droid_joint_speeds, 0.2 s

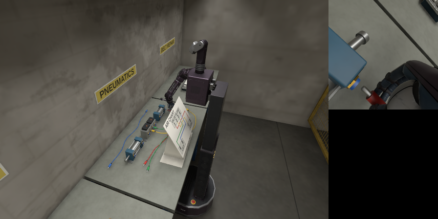R joints 63 46 -122 82 -123 57 -32, 391 -304 56, -6 29 -96, 2 -96 -29, 11, tips 14 24 105, 21 47 105, 6 47 105, -9 36 47, -18 35 42. Torso joints 934. Base. Camera -197 1148 1132, 34 -75 -56, -91 -41 0

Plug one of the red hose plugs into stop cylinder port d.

[0.03, 0.03, -0.04, 0.05, -0.16, -0.11, -0.17, 1.00, 0.000, 0.000, 0.000, 0.000, 0.000, 0.000, 0.000, 0.000, 0.000, 0.000, 0.000, 0.000, 0.000, 0.000, 0.000, 0.000, 0.000, 0.000, 0.00]
